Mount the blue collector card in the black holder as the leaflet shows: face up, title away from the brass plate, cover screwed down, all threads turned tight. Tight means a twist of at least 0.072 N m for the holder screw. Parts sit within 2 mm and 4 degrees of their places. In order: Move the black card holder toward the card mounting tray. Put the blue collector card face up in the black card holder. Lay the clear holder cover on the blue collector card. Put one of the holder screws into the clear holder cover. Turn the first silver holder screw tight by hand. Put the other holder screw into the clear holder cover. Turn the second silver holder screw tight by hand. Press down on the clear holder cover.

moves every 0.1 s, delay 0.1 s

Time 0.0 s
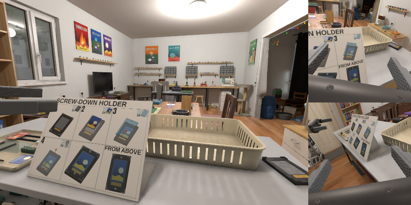C511 R558511291424515563564506576110e613571235 L446512326569512572571510430110e393576287 E526510

hold
R500499500 L500499500
R500495500e500495500 L500495500e500495500
R500489500e500489500 L500489500e500489500
R500483500e500483500 L500483500e500484500
R500479500e500479500 L500479500e500479500
R500475500e500475501 L500475500e499475501
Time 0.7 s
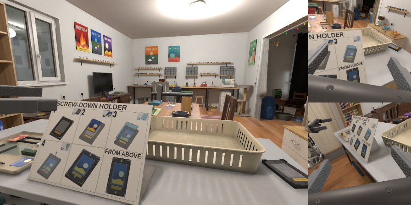C511 R558511291424515563564505576110e614569235 L446511326569512572571511430110e393574287 E526510

R500474500e501475501 L500474500e498474501
R500477500e500477501 L500477500e499477500
R500478500e500478500 L500478500e499478500
R500478500e500479500 L500479500e500478500
R500480500e500480499 L500480500e500480500
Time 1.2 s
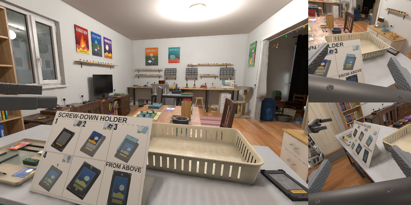C511 R558510291424515563564505576110e614569236 L446510326569512572571511430110e392574287 E526510

R500480500e500480500 L500480500e500480500
R500481500e500481500 L500480500e500481500
R500480500e500480500 L500480500e500480500
R500480500e500481500 L500481500e501481500
R500480500e500480500 L500480500e500480500
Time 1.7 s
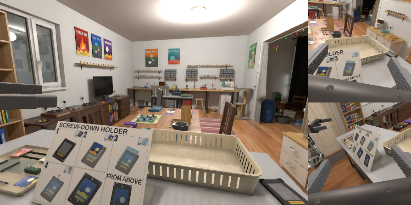C511 R558509291424515563564505576110e614569236 L446510326569512572571511430110e392573287 E526510

R500481500e500481499 L500481500e501481500
R500480500e500480500 L500480500e500480500
R500480500e500480500 L500480500e500480500
R500480500e500480500 L500480500e500480500
R501480500e500480500 L500480500e500480500
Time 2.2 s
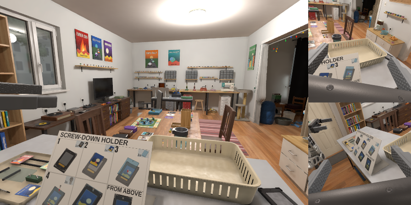C511 R558509291424515563564505576110e614569236 L446510326569512572571511430110e392573287 E526510

R501481500e500481500 L500481500e500481500
R500481500e500482500 L500481500e500482500
R499484500e499484499 L500484500e502485499
R500489500e499488497 L500489500e503490499
R500495500e499494497 L500495500e502495499
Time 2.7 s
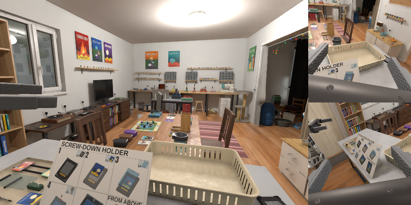C511 R558510291424515563564505576110e614570236 L446510326569512572571510430110e393574287 E526510

hold
hold
hold
E512508
E539524
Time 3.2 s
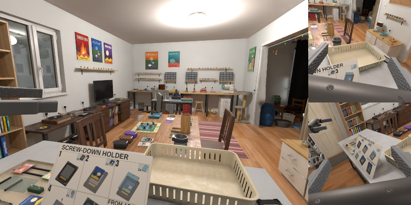C511 R558511291424515563564505576110e613571235 L447512326569512572571511430110e393576287 E526510

E573545
E601562
E613570
E606565
E579549
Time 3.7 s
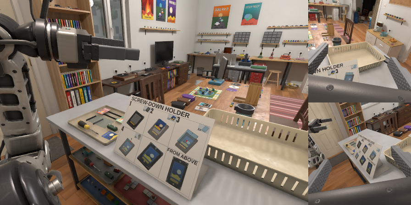C526 R580505261457515589590505542110e607564187 L494505339592512536535510407110e429569327 E551526

hold
hold
hold
hold
hold
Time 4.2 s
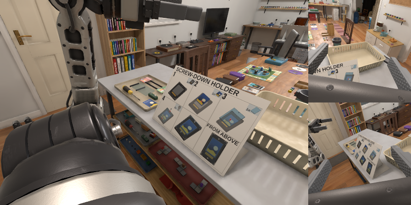C534 R586502244477515596597505522110e596561166 L518502339598512516515511402110e452566340 E563533

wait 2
B500500498
B500500491
B500500480
B500500469
R501500499 L501500499 B500500458
B500500449
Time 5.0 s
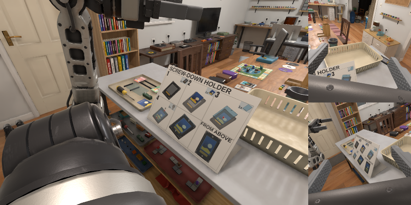C534 R586502244477515596597505522110e596561166 L518502339598512516515510402110e452566340 E563533

L501500500 B500500440
R500500499 B500500434
B500500428
B500500424
B500500421
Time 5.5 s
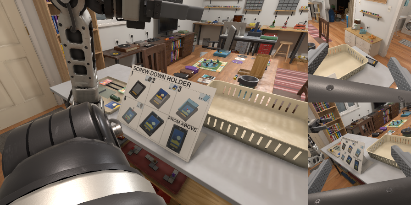C534 R586502244477515596597505522110e596561165 L518502339598512516515510402110e452566340 E563533

B500500421
B500500422
B500500425
B500500429
B500500434
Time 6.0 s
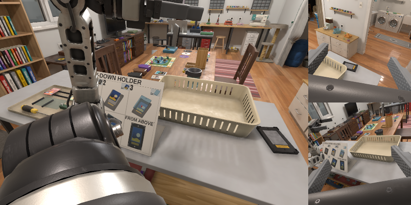C534 R586502244477515596597505522110e596561165 L518502339598512516515510402110e452566340 E563533

B500500441
B500500450
B500500459
R500500501 B500500469
B500500480
